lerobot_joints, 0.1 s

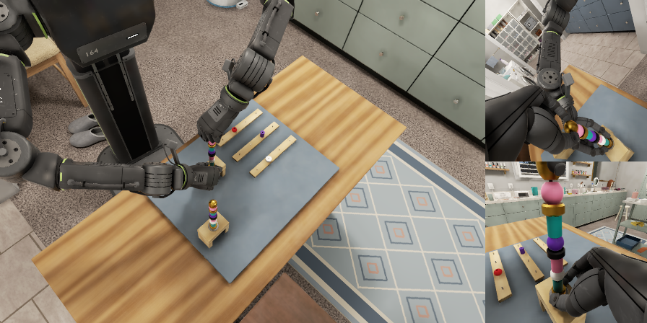R joints 71 28 -91 84 110 -33 8, 507 52 87, -42 49 -76, 75 66 1, 8, tips 17 23 104, 14 50 105, 5 38 52, -8 36 47, -18 35 43. L joints 103 37 -101 94 123 -58 -44, 502 56 232, 1 1 -100, 3 100 2, 6, tips 13 -26 104, 14 -52 106, 5 -38 53, -8 -35 48, -18 -35 43. Torso joints 752. Base. Camera 873 -192 892, -36 35 -87, 61 79 7
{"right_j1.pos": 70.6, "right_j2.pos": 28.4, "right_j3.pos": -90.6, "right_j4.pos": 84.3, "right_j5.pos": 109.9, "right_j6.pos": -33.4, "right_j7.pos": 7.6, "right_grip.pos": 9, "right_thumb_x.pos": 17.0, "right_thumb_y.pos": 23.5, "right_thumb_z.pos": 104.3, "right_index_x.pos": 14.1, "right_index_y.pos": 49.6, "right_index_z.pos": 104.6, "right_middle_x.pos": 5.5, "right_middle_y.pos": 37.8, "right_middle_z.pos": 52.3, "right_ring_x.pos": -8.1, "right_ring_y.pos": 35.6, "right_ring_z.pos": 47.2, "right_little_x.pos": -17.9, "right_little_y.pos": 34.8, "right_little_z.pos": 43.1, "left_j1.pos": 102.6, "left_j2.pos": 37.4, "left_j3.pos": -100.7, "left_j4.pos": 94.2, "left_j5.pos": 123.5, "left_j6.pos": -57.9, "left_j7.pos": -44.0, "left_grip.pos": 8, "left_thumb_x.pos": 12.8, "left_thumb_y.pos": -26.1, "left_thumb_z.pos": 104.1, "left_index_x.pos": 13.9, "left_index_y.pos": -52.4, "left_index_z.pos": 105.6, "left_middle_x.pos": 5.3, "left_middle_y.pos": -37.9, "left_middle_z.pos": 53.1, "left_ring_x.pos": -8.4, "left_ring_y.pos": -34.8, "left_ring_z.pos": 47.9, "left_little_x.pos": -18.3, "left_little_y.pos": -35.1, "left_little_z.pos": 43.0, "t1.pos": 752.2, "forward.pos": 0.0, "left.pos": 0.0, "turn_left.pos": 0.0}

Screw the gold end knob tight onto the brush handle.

{"right_j1.pos": 70.1, "right_j2.pos": 28.1, "right_j3.pos": -91.0, "right_j4.pos": 83.8, "right_j5.pos": 109.7, "right_j6.pos": -33.3, "right_j7.pos": 7.5, "right_grip.pos": 0, "right_thumb_x.pos": 13.9, "right_thumb_y.pos": 37.8, "right_thumb_z.pos": 100.0, "right_index_x.pos": 15.5, "right_index_y.pos": 37.3, "right_index_z.pos": 99.9, "right_middle_x.pos": 5.5, "right_middle_y.pos": 37.9, "right_middle_z.pos": 52.3, "right_ring_x.pos": -8.2, "right_ring_y.pos": 35.7, "right_ring_z.pos": 47.0, "right_little_x.pos": -17.0, "right_little_y.pos": 34.0, "right_little_z.pos": 43.6, "left_j1.pos": 99.7, "left_j2.pos": 34.0, "left_j3.pos": -97.7, "left_j4.pos": 86.8, "left_j5.pos": 129.9, "left_j6.pos": -67.8, "left_j7.pos": -61.1, "left_grip.pos": 6, "left_thumb_x.pos": 12.8, "left_thumb_y.pos": -25.1, "left_thumb_z.pos": 104.1, "left_index_x.pos": 13.9, "left_index_y.pos": -53.4, "left_index_z.pos": 105.6, "left_middle_x.pos": 5.3, "left_middle_y.pos": -36.9, "left_middle_z.pos": 54.1, "left_ring_x.pos": -8.4, "left_ring_y.pos": -33.8, "left_ring_z.pos": 48.8, "left_little_x.pos": -17.9, "left_little_y.pos": -34.5, "left_little_z.pos": 43.3, "t1.pos": 751.3, "forward.pos": 0.1, "left.pos": 0.0, "turn_left.pos": 0.0}
